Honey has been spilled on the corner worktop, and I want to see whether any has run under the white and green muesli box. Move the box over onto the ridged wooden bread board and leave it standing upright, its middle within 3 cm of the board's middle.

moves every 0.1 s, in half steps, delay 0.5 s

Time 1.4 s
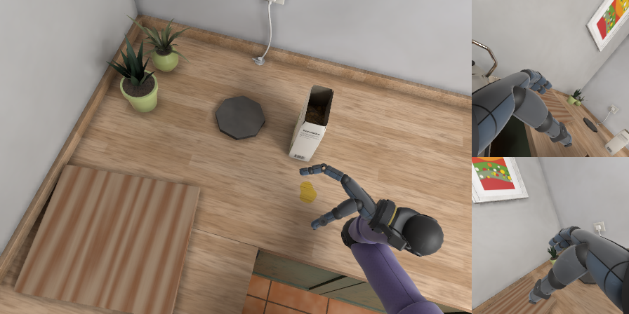C565 R544658304407537494482469593083t517489604i526592607m507592607e593723302 L480688181533518593593512465083t517511604i526408607m507408607e519738092

R500494500519496472500
R500494500519496472500 L501498498
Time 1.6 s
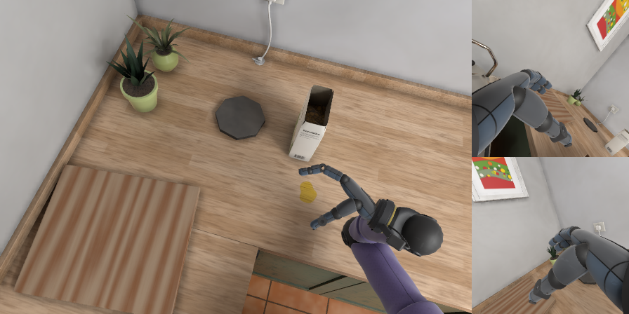C565 R544658304408538494482469593083t517489604i526592607m507592607e593722302 L480688181533518593593512465083t517511604i526408607m507408607e519738092

R501494503520496470500
R503494504520496470500
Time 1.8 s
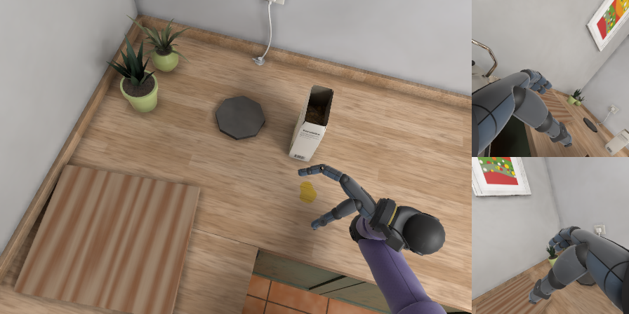C565 R544658304411545495478466592083t517489604i526592607m507592607e598720305 L480688181533518593593512465083t517511604i526408607m507408607e519738092

R504494505521496473500
R505494507521494473500
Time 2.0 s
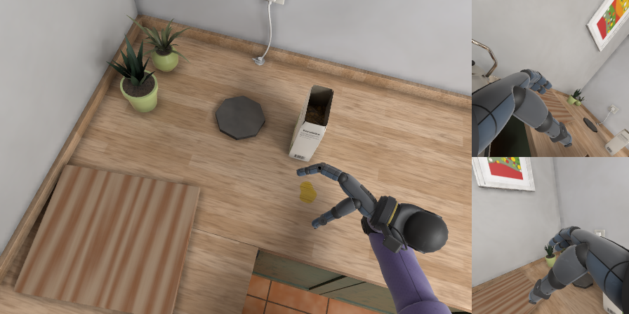C565 R544658304416554498474463589083t517489604i526592607m507592607e604714308 L480688181533518593593512465083t517511604i526408607m507408607e519738092

R506496510522494471500
R508498511522494471500
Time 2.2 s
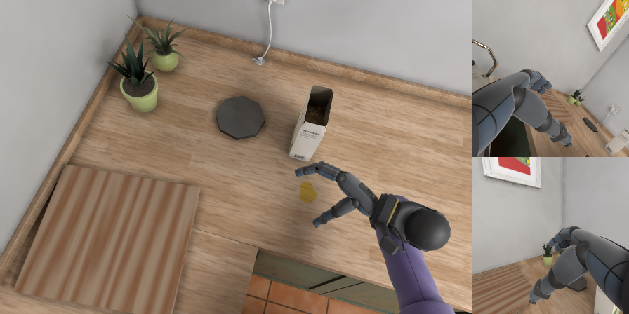C565 R544658305422563500468459586083t517489604i526592607m507592607e607709310 L480688181533518593593512465083t517511604i526408607m507408607e519738092

R507498513523494474500
R508498515523494474500
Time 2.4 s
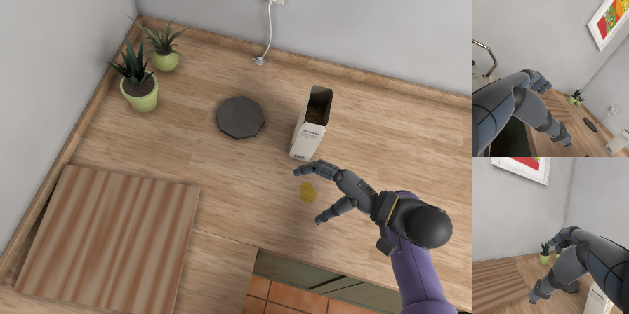C565 R544658306428569503463457583083t517489604i526592607m507592607e610704311 L479688181533518593593512465083t517511604i526408607m507408607e519738092

R511498517523492474500
R514500521523492474500
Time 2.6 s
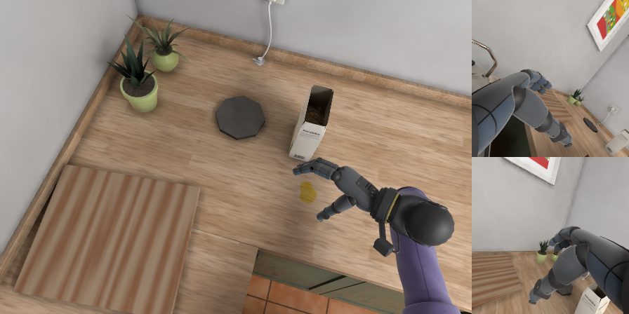C565 R544658307437577509455455577083t517489604i526592607m507592607e613699312 L480688181533518593593512465083t517511604i526408607m507408607e519738092

R514502525523492474500
R516504529525492475500
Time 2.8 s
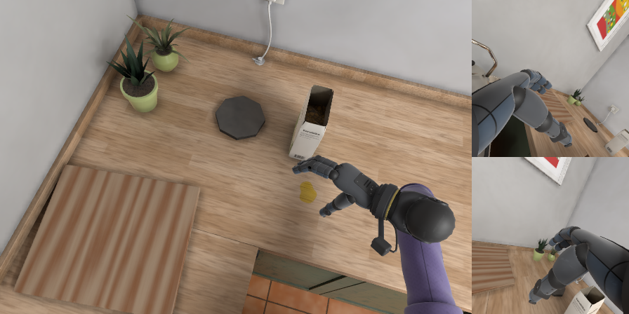C565 R545658309445583514448453572083t517489604i526592607m507592607e615695312 L480688181533518593593512465083t517511604i526408607m507408607e519738092

R519506533525490475500
R519508537525490475500
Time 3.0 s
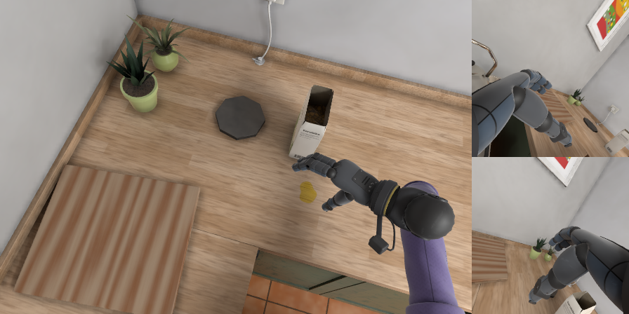C565 R546659310451585519444453568083t517489604i526592607m507592607e617693313 L480688181533518593593512465083t517511604i526408607m507408607e519738092

R522510541524490476500
R525512547525490477500
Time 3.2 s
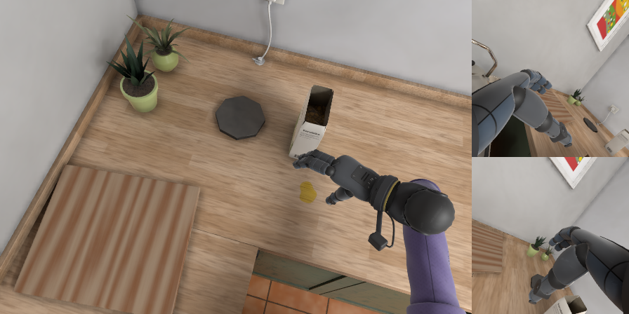C565 R548659314461588527435453560083t517489604i526592607m507592607e618691313 L480688181533518593593512465083t517511604i526408607m507408607e519738092

R525516551526488475500
R527522557526488475500
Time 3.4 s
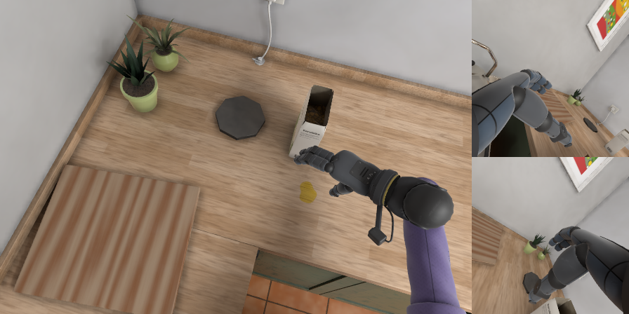C565 R549660318468589534429454554083t517489604i526592607m507592607e619691313 L480688181533518593593512465083t517511604i526408607m507408607e519738092

R527526561524488476500
R526532568525490475500
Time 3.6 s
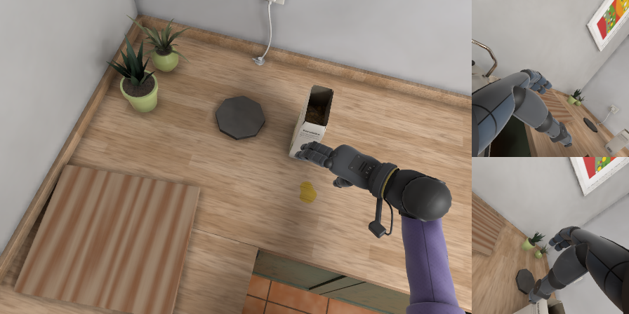C565 R551661322475588541423457547083t517489604i526592607m507592607e618693312 L480688181533518593593512465083t517511604i526408607m507408607e519738092

R526538570525492475500
R524546571526492473500
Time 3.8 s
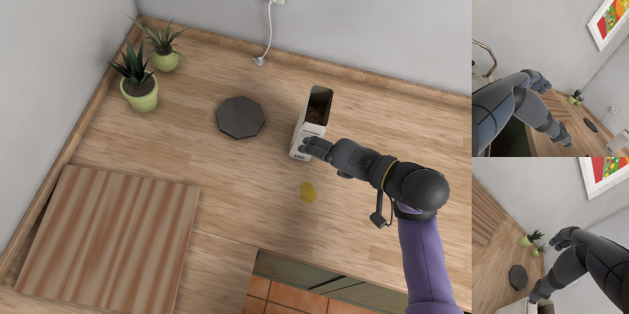C565 R554663328481586548417459539083t517489604i526592607m507592607e617696312 L480688181533518593593512465083t517511604i526408607m507408607e519738092

R519550571526494473500
R513552566525498475500
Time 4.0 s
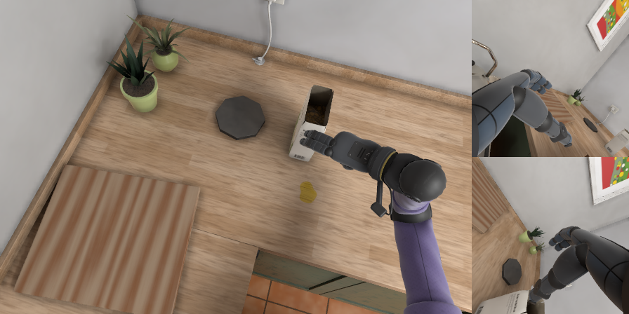C565 R557665335486582555412464532083t517489604i526592607m507592607e616700311 L480688181533518593593512465083t517511604i526408607m507408607e519738092

R509550557521500477500
R506542544517500480500
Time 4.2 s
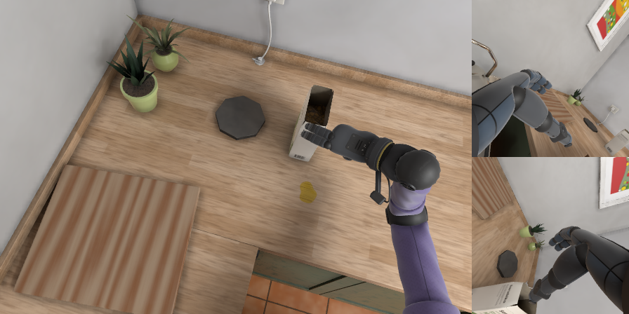C565 R559669343491578562408470525083t517489604i526592607m507592607e616705310 L480688181533518593593512465083t517511604i526408607m507408607e519738092

R504532531513500484500
R501522519508502489500
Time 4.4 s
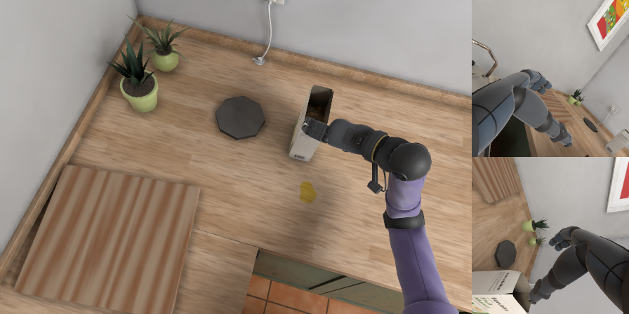C565 R562675351496573568405477520083t517489604i526592607m507592607e616709309 L480688181533518593593512465083t517511604i526408607m507408607e519738092

R501512512505502494500
R501504503504500497500
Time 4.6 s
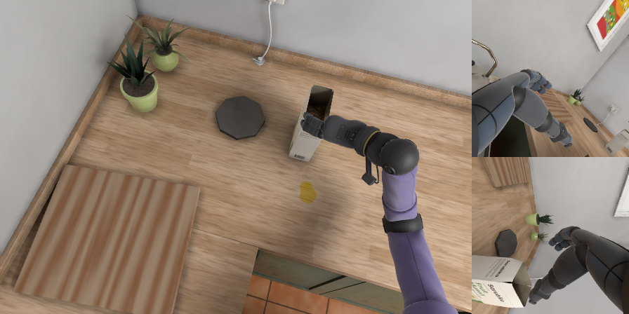C565 R563679357501568573403482518083t517489604i526592607m507592607e617714307 L480688181533518593593512465083t517511604i526408607m507408607e519738092

hold
hold
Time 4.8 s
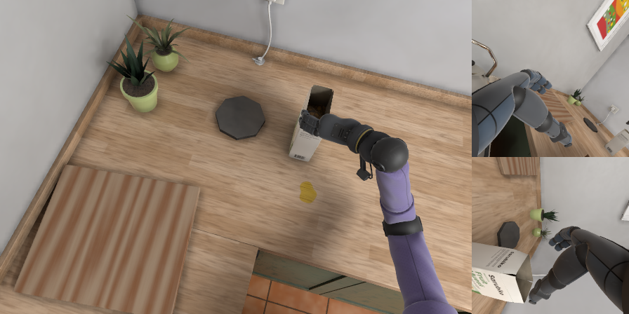C565 R563685363507562578402490517083t517489604i526592607m507592607e618716306 L480688181533518593593512465083t517511604i526408607m507408607e519738092

hold
hold
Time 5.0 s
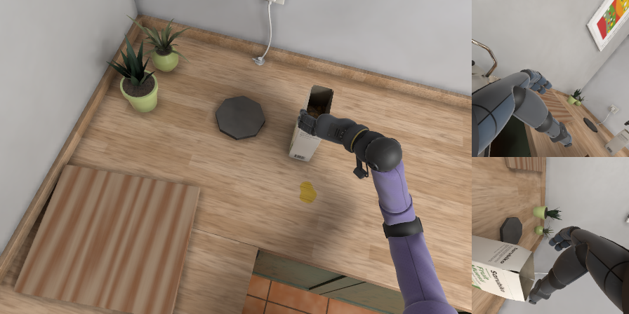C565 R563687366510560580402493517083t517489604i526592607m507592607e619717305 L480688181533518593593512465083t517511604i526408607m507408607e519738092

hold
R502494496
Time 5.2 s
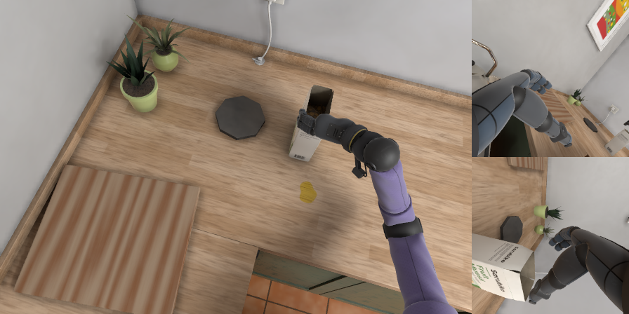C565 R563688366510559580402493517083t517489604i526592607m507592607e619718305 L480688181533518593593512465083t517511604i526408607m507408607e519738092

R503492495
hold
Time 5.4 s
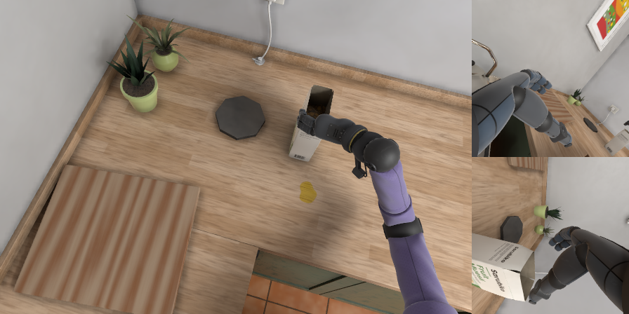C565 R563688366510559580402493517083t517489604i526592607m507592607e619718305 L480688181533518593593512465083t517511604i526408607m507408607e519738092

hold
hold
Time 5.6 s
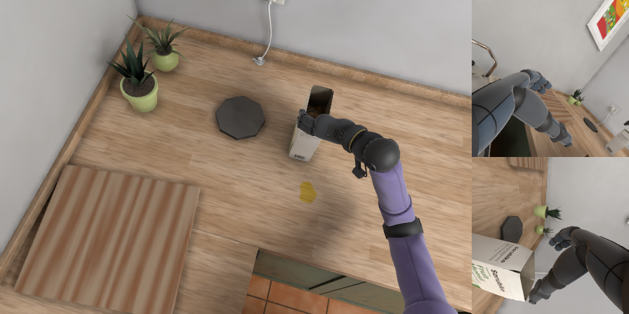C565 R563688366510559580402493517083t517489604i526592607m507592607e619718305 L480688181533518593593512465083t517511604i526408607m507408607e519738092

R503498504
R502500510
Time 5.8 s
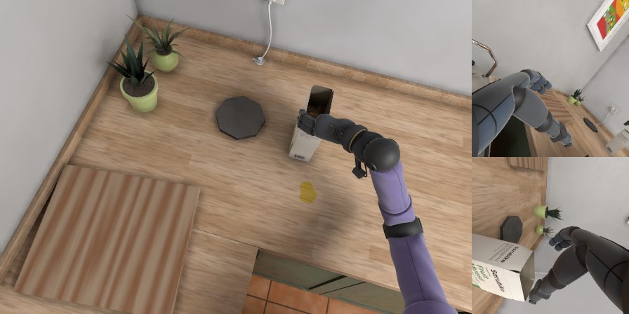C565 R563688366510559580402493517083t517489604i526592607m507592607e619718305 L480688181533518593593512465083t517511604i526408607m507408607e519738092

R502504522500502500500
R503512533502504501500
